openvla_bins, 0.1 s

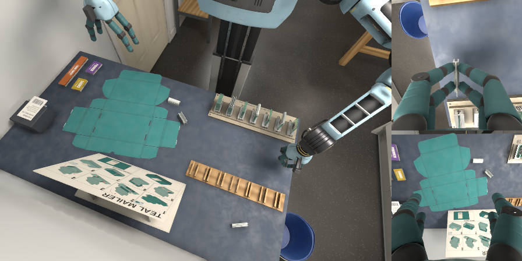R -259 -291 602, -2 43 90, 94 32 -14, 112, tips 19 -66 131, 19 66 131, -19 66 131, -19 -66 131. L 381 126 788, -2 44 90, -90 -41 18, 2, tips 19 8 130, 19 -10 131, -19 -9 130, -19 10 130. Base. Camera 830, 2 -43 -90

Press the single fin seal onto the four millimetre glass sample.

128 128 128 128 128 128 255 128 128 128 128 128 128 128 128 128 128 128 128 135 110 128 129 127 124 0 128 128 128 128 128 128 128 128 128 128 128 128 128 128 128
